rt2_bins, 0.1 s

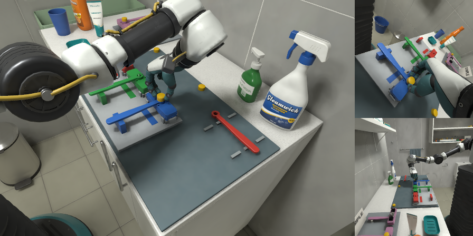R 572 -294 87, 0 0 -100, 0 100 0, 22, tips 15 28 124, 24 65 125, 6 65 125, -10 41 65, -22 39 59. Base. Camera 189 -593 485, 59 37 -71, 57 -82 4

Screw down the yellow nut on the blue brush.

0 128 128 128 128 128 128 213 128 128 128 128 128 128 128 128 128 128 128 128 128 128 128 128 128 128
